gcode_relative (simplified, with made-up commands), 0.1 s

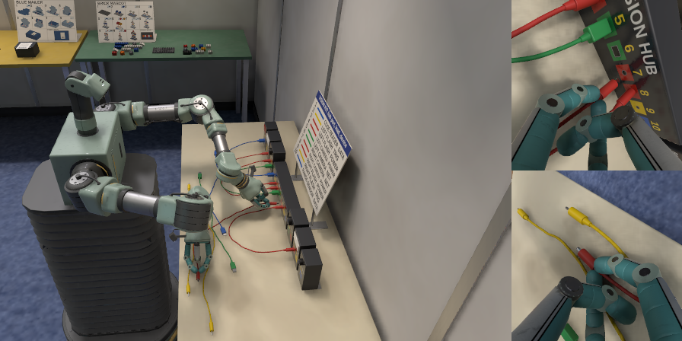R 368 -317 16, -3 -68 -73, 4 73 -68, 14, tips 0 29 102, 8 1 144, -9 2 144. L 645 -30 46, 65 7 -76, 75 9 66, 14, tips 0 -28 101, 8 0 146, -9 -3 145. Base. Camera 403 -1233 1127, 12 79 -60, 99 -13 4

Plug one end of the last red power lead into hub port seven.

T1 G91 G1 X0.0 Y0.0 Z0.0 A0.0 B0.0 C0.0 S0.0
T2 G91 G1 X1.9 Y2.3 Z1.7 A0.0 B0.0 C0.0 S0.0
